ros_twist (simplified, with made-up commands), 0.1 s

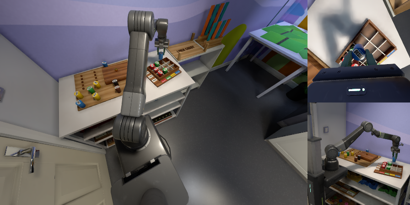R 622 -463 156, 9 -5 -99, -55 -84 -1, 40. Base. Camera -107 -32 720, 46 -23 -86, -44 -90 0

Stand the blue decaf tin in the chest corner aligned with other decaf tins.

twist: {linear: {x: 0.045, y: -0.190, z: -0.015}, angular: {x: 0.00, y: 0.00, z: 0.00}}
gripper: {position: 0.001}
cmd_vel: {linear: {x: 0.000, y: 0.000}, angular: {z: 0.00}}
